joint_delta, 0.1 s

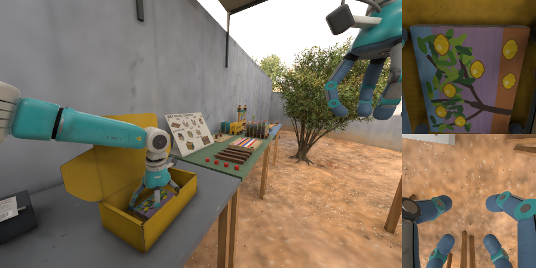R joints 79 69 -49 121 106 -104 109, 368 -252 321, 1 1 -100, 79 -61 0, 50, tips 0 -32 123, 31 0 123, 0 32 123, -32 0 123. L joints 73 25 -83 58 -97 72 -24, 551 140 17, 2 3 -100, 31 -95 -2, 126, tips 0 79 119, 78 0 120, 0 -78 119, -78 0 120. Torso joints 479. Base. Head 0 12. Camera 170 0 326, 98 0 -21, 0 -100 0

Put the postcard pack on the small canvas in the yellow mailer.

R500500500500500500500499t500500500i500500500m500499500r500500500 L519520507532510521512500t500500500i500500500m500499500r499500500 B500500500
